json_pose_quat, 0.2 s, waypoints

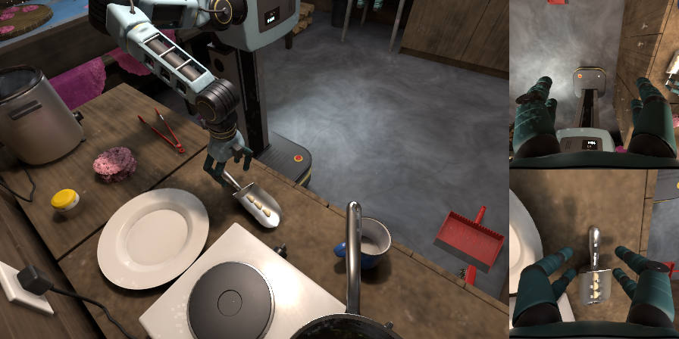R 338 -491 76, -7 1 -100, 11 99 0, 57, tips 19 -37 131, 19 36 131, -19 36 131, -19 -36 131. L 465 -59 376, 0 0 -100, 0 -100 0, 112, tips 19 66 131, 19 -66 131, -19 -66 131, -19 66 131. Camera 729 -767 609, -48 45 -75, 75 66 -9
{"right": {"position": [0.338, -0.491, 0.076], "rotation": [0.034, -0.054, -0.998, -0.002], "gripper": 0.057, "thumb": [0.019, -0.037, 0.131], "index": [0.019, 0.036, 0.131], "middle": [-0.019, 0.036, 0.131], "ring": [-0.019, -0.036, 0.131]}, "left": {"position": [0.465, -0.059, 0.376], "rotation": [0.001, -1.000, 0.000, 0.001], "gripper": 0.112, "thumb": [0.019, 0.066, 0.131], "index": [0.019, -0.066, 0.131], "middle": [-0.019, -0.066, 0.131], "ring": [-0.019, 0.066, 0.131]}}

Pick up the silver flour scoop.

{"right": {"position": [0.340, -0.489, 0.040], "gripper": 0.043, "thumb": [0.019, -0.028, 0.131], "index": [0.019, 0.029, 0.131], "middle": [-0.019, 0.029, 0.131], "ring": [-0.019, -0.029, 0.131]}, "left": {"position": [0.465, -0.059, 0.377], "rotation": [0.000, -1.000, 0.000, 0.001]}}
